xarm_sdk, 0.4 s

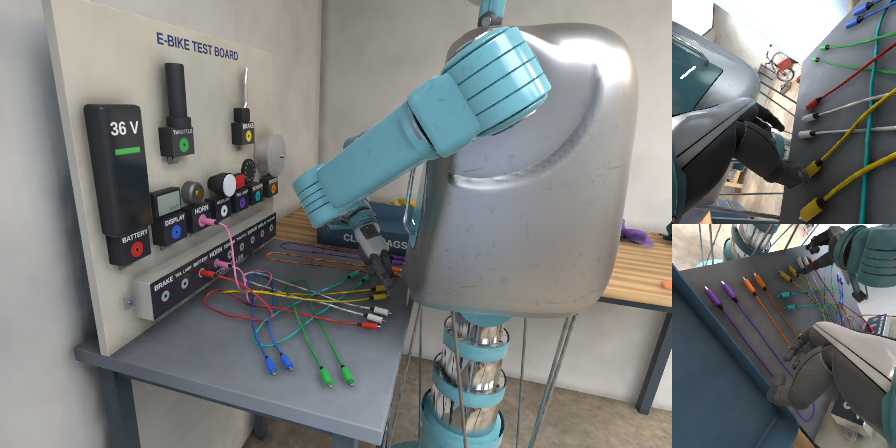R 358 -319 89, 17 -29 -94, -13 94 -31, 12, tips 17 28 106, 18 66 108, 6 43 74. L 202 -30 48, -32 5 -95, 53 -82 -22, 49, tips 15 -3 125, 15 -91 125, 6 -43 74. Base. Camera 92 738 429, 26 -92 -30, -96 -29 4
right.set_servo_cartesian([357.6, -319.4, 89.5, -161.7, 7.3, -169.8])
right.set_gripper_position(107)
right.move_thumb(17.3, 27.8, 106.5)
right.move_index(17.7, 66.3, 107.9)
right.move_middle(6.3, 43.5, 74.0)
left.set_servo_cartesian([202.1, -29.8, 48.5, -166.8, 13.7, 36.1])
left.set_gripper_position(433)
left.move_thumb(15.2, -3.1, 124.6)
left.move_index(15.2, -90.6, 125.1)
left.move_middle(6.3, -43.4, 74.0)
base.move(0.0, 0.0, 0.0)

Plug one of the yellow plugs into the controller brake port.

right.set_servo_cartesian([357.5, -319.3, 89.5, -161.7, 7.3, -169.8])
right.set_gripper_position(112)
right.move_thumb(17.4, 27.4, 106.8)
right.move_index(17.6, 66.5, 108.0)
right.move_middle(6.0, 43.6, 74.7)
left.set_servo_cartesian([198.5, -22.8, 23.9, -166.7, 13.2, 36.6])
left.set_gripper_position(439)
left.move_thumb(15.7, -2.4, 124.5)
left.move_index(15.2, -90.1, 125.1)
left.move_middle(6.3, -43.6, 73.7)
